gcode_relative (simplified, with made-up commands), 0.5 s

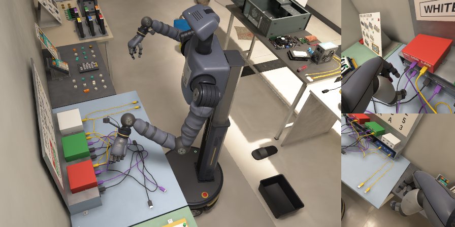R 366 -397 289, -7 18 -98, 90 43 1, 12, tips 15 27 125, 15 66 126, 6 43 74, -10 40 66, -21 39 59. L 523 288 168, 30 -1 -95, -20 -98 -6, 20, tips 14 -23 124, 15 -71 126, 7 -44 73, -10 -40 65, -21 -39 59. Base. Camera 391 1131 1423, -12 -66 -74, -99 12 5

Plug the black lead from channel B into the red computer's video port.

T1 G91 G1 X0.0 Y0.0 Z0.0 A0.0 B0.0 C0.0 S12.2
T2 G91 G1 X-63.3 Y-89.3 Z-22.7 A0.4 B6.8 C-32.5 S18.9
T2 M100 (middle) 0.2 1.3 1.0
T2 M100 (ring) 0.0 0.0 1.0
